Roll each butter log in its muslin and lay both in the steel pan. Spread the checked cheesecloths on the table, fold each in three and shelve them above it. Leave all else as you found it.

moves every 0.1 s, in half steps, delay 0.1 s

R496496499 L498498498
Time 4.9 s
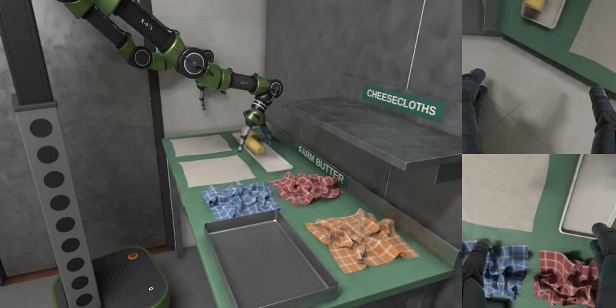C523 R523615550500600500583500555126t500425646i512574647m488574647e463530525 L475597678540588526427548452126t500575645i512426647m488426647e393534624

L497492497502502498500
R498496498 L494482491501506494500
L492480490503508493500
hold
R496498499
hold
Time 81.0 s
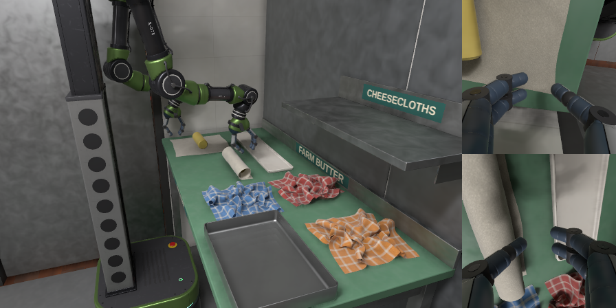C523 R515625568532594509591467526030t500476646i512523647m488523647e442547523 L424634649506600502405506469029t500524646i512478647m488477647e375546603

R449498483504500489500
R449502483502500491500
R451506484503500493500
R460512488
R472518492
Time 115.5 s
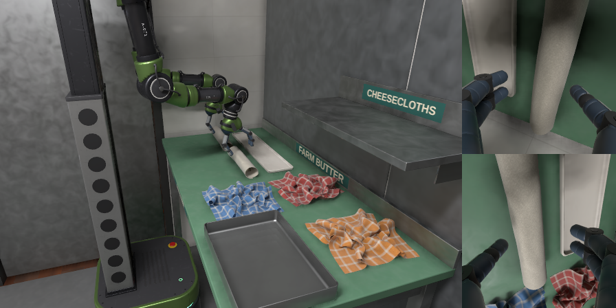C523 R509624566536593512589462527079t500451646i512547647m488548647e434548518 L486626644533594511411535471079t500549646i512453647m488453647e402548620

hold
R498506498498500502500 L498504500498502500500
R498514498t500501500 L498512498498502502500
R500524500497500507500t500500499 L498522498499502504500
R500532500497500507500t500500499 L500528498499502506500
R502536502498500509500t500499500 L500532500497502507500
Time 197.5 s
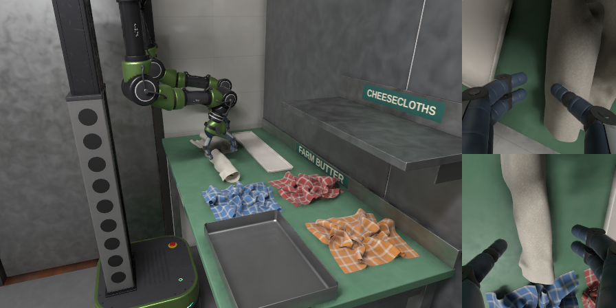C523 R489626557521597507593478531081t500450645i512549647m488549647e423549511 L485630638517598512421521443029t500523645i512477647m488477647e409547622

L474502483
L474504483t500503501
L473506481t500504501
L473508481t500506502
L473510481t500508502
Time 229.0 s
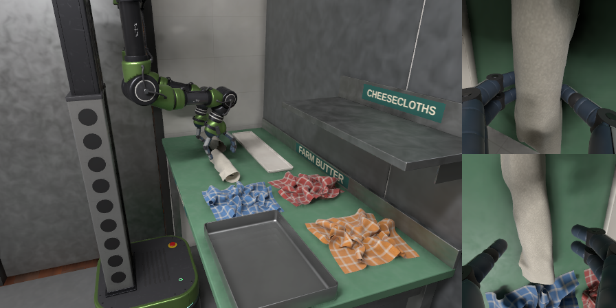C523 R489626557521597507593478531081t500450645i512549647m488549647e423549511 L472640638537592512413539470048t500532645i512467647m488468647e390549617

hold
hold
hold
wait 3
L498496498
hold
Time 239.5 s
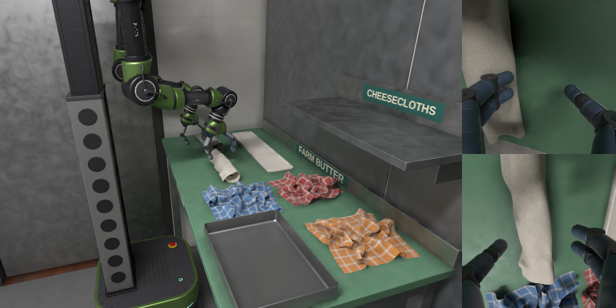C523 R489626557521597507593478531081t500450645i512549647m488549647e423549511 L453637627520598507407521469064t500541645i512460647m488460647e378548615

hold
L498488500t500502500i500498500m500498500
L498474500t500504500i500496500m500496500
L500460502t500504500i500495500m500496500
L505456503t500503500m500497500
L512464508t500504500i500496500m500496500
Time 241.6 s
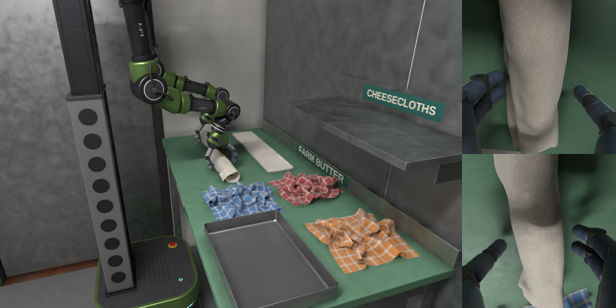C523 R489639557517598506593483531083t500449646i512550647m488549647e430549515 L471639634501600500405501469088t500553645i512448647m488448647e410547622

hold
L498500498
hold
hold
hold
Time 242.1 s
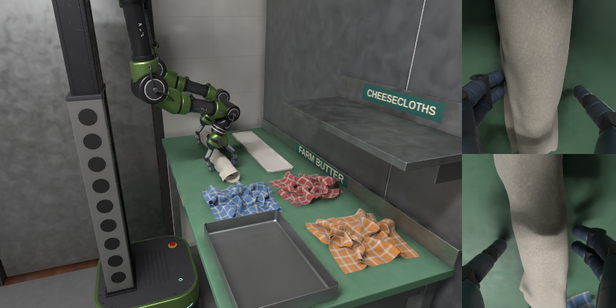C523 R489640557516598506593483531083t500449646i512550647m488549647e430549515 L471641634500600500405500469088t500553645i512448647m488448647e411547622

hold
L500498500
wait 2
Rt500508500i500491500m500492500 L498498500t500491500i500509500m500508500
Rt500512500i500488500m500488500 Lt500488500i500512500m500512500
Rt500512500i500488500m500488500 Lt500488500i500512500m500512500
Rt500512500i500488500m500488500 Lt500488500i500512500m500512500
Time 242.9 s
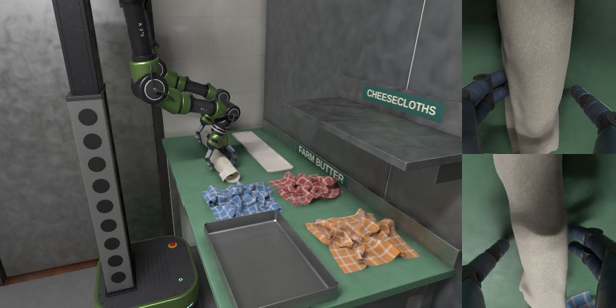C523 R489640557516598506593483531071t500456646i512543647m488544647e430549515 L471640634500600500405500469075t500546645i512454647m488454647e411547622

Rt500512500i500488500m500488500 Lt500488500i500512500m500512500
Rt500512500i500488500m500488500 Lt500488500i500512500m500512500
Rt500501500i500499500m500499500 Lt500488500i500512500m500512500
Rt500511497i500493498m500492498 Lt500495499i500504499m500503499
Rt500520494i500486496m500485496 Lt500485496i500511497m500510497
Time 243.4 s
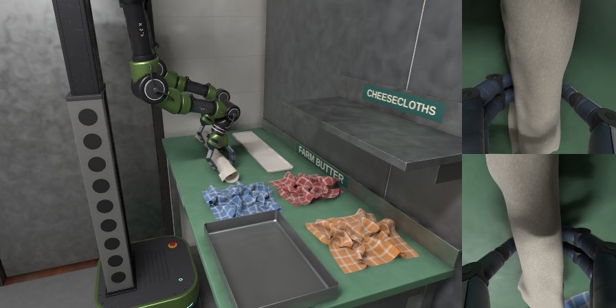C523 R489640557516598506593483531050t500466646i512533647m488533647e430549515 L471640634500600500405500469049t500534646i512466647m488468647e411547622

Rt500525492i500481495m500481495 Lt500477492i500518495m500517495
Lt500475492i500520495m500519495
Lt500476493
hold
hold
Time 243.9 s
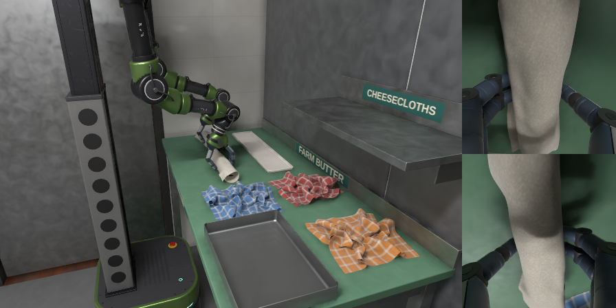C523 R489640557516598506593483531048t500467645i512533646m488533647e430549515 L471640634500600500405500469048t500532645i512466646m488467647e411547622

hold
hold
hold
hold
hold
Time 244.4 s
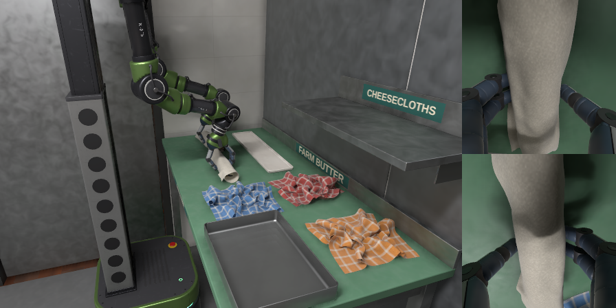C523 R489640557516598506593483531049t500468645i512534647m488533647e430549515 L471640634500600500405500469048t500532645i512465646m488467647e411547622

hold
hold
hold
hold
hold
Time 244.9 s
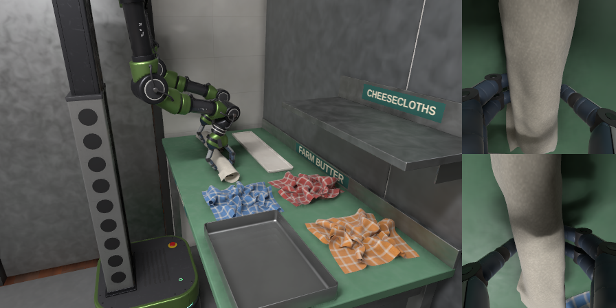C523 R489640557516598506593483531048t500468645i512533646m488533647e430549515 L471640634500600500405500469048t500532645i512466646m488467647e411547622

hold
hold
hold
hold
hold
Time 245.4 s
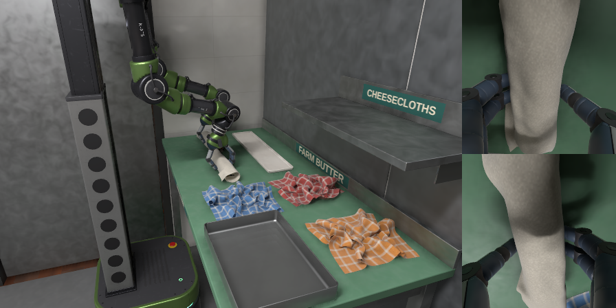C523 R489640557516598506593483531048t500468645i512533647m488533647e430549515 L471640634500600500405500469048t500532645i512465646m488466647e411547622

hold
R498494500 L498496498
R498490500 L498492498502500498500
R498484498500500498500 L496486499503500493500
R496480499502500498500 L496480499502500491500
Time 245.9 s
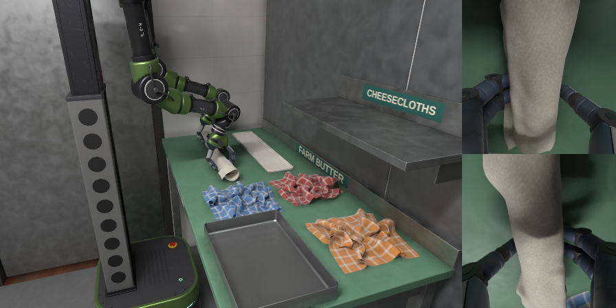C523 R489640557516598506593483531047t500468645i512533647m488533646e430549515 L471640634501600500405501469049t500532645i512466646m488466647e411547622

R495476497 L496476499502500491500
R495476497502500498500 L496474499504500489500
R498476498501500496500 L496474499504500489500
R498476500 L496476499504500489500
R496480499 L498478498
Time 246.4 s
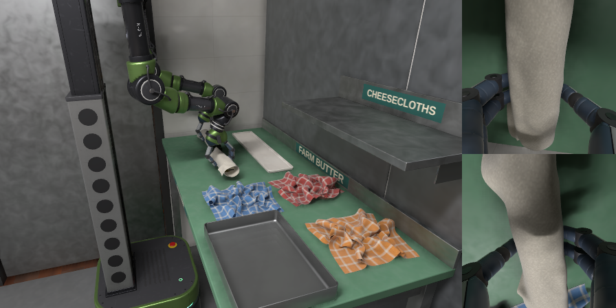C523 R489636557518598507593481531048t500468645i512533647m488534647e427549513 L470636634507600502405508469049t500532645i512466646m488466647e404548620

R496484499 L498484498503500493500
L498488498
L498494498
hold
hold
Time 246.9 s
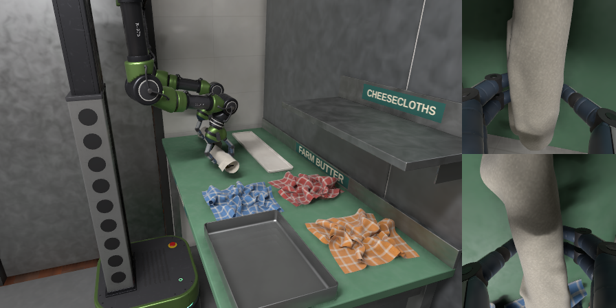C523 R488633557519598507593480531047t500468645i512533646m488533647e426549512 L470633634512599503406512469049t500532645i512466646m488466647e400549619

hold
hold
hold
hold
hold
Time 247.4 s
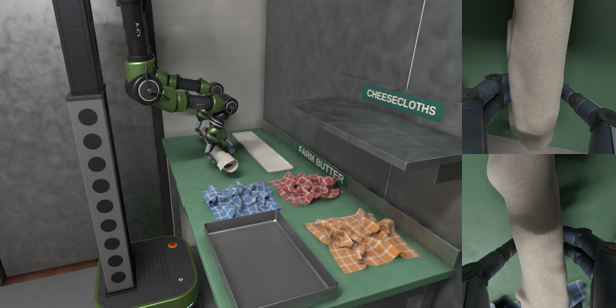C523 R488633557519598507593480531047t500468645i512533647m488533646e426549512 L470633634512599503406512469049t500532645i512466646m488466647e400549619

hold
hold
hold
hold
hold
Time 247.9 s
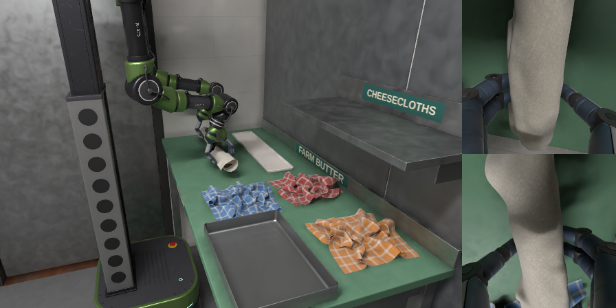C523 R488633557519598507593480531047t500468645i512533647m488533646e426549512 L470633634512599503406512469049t500532645i512466646m488466647e400549619

hold
hold
hold
hold
hold
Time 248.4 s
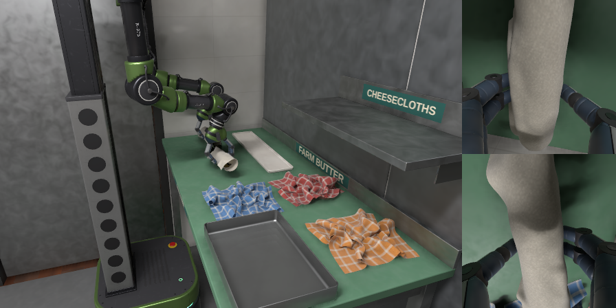C523 R488633557519598507593480531048t500468645i512533647m488533646e426549512 L470633634512599503406512469049t500532645i512466646m488466647e400549619

hold
hold
hold
hold
hold
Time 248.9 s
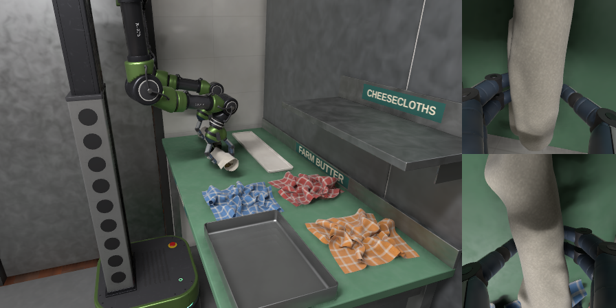C523 R488633557519598507593480531047t500468645i512533647m488533647e426549512 L470633634512599503406512469049t500532645i512466646m488466647e400549619

hold
hold
hold
hold
hold
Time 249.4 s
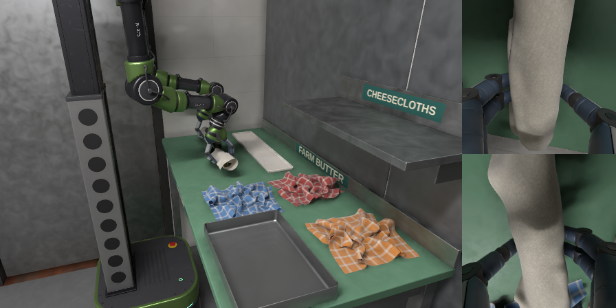C523 R488633557519598507593480531048t500468645i512534647m488533647e426549512 L470633634512599503406512469049t500532645i512466646m488467647e400549619

hold
hold
hold
hold
hold
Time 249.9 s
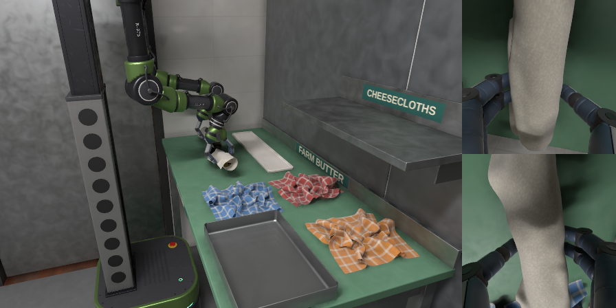C523 R488633557519598507593480531048t500468645i512534647m488533647e426549512 L470633634512599503406512469049t500532645i512466646m488467647e400549619

hold
hold
hold
hold
hold
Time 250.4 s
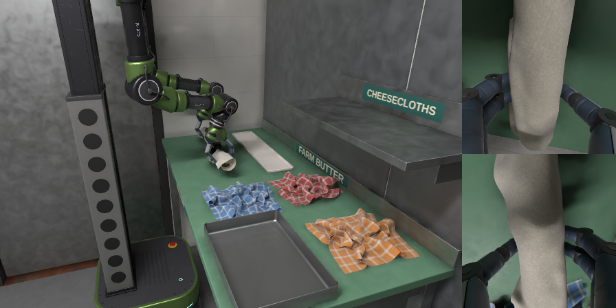C523 R488633557519598507593480531049t500468645i512535647m488533647e426549512 L470633634512599503406512469049t500532645i512466646m488467647e400549619

hold
hold
hold
hold
hold
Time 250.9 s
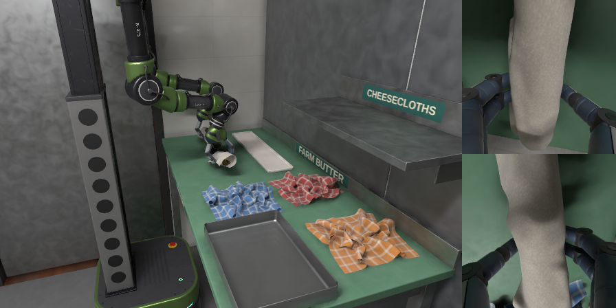C523 R488633557519598507593480531048t500468645i512534647m488533646e426549512 L470633634512599503406512469049t500532645i512466646m488467647e400549619

hold
hold
hold
hold
hold
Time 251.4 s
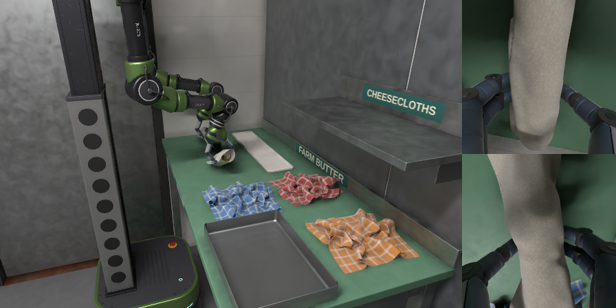C523 R488633557519598507593480531047t500468645i512534646m488532646e426549512 L470633634512599503406512469049t500532645i512466646m488467647e400549619

hold
hold
hold
hold
hold
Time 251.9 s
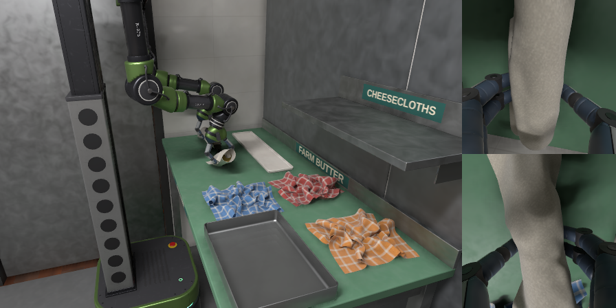C523 R488633557519598507593480531047t500468645i512534646m488532647e426549512 L470633634512599503406512469049t500532645i512466646m488467647e400549619

hold
hold
hold
hold
hold
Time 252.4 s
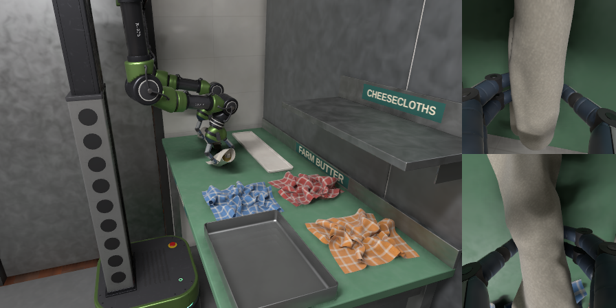C523 R488633557519598507593480531047t500468645i512533646m488532647e426549512 L470633634512599503406512469049t500532645i512466646m488467647e400549619

hold
hold
hold
hold
hold
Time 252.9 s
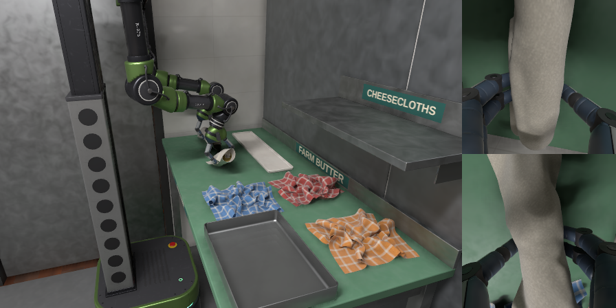C523 R488633557519598507593480531047t500468645i512533646m488532647e426549512 L470633634512599503406512469049t500532645i512466646m488467647e400549619

hold
hold
hold
hold
hold
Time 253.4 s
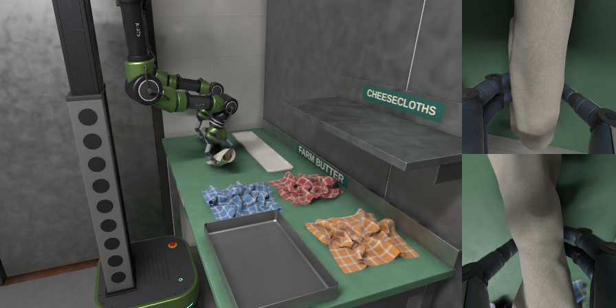C523 R488633557519598507593480531047t500468645i512533646m488532647e426549512 L470633634512599503406512469049t500532645i512466646m488467647e400549619

hold
hold
hold
hold
hold
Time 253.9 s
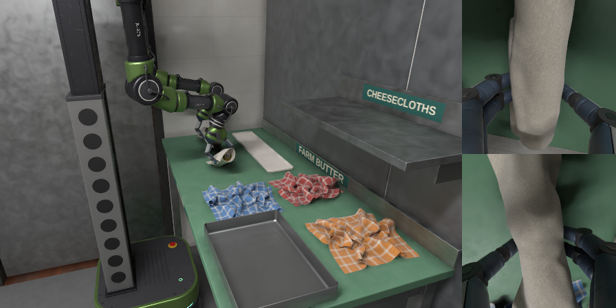C523 R488633557519598507593480531047t500468645i512533646m488532647e426549512 L470633634512599503406512469049t500532645i512466646m488467647e400549619

hold
hold
hold
hold
hold
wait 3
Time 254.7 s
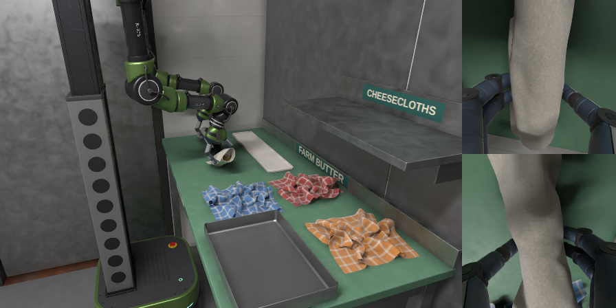C523 R488633557519598507593480531047t500468645i512533646m488532646e426549512 L470633634512599503406512469049t500532645i512466646m488467647e400549619

hold
hold
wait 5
R498490498502500498500 L498490498502500498500
R497484497501500496500 L497484497501500496500
R497474495501500494500 L496474493503500493500
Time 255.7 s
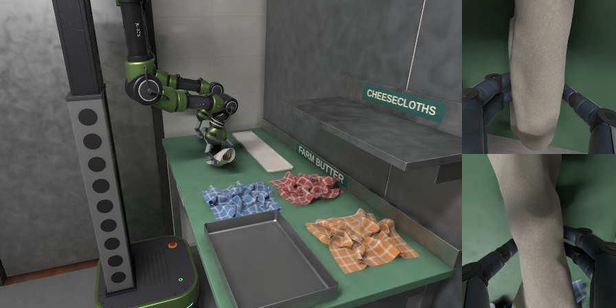C523 R488633557519598507593480531047t500469645i512533646m488532646e426549512 L470633634512599504406513469049t500532645i512466646m488467647e399549619

R494466493503500493500 L494468491504500491500
R494462491503500493500 L493462489504500489500
R492460490503500493500 L494460491504500489500
R494460491502500491500 L494460491504500489500
R494460491502500491500 L496460491504500489500
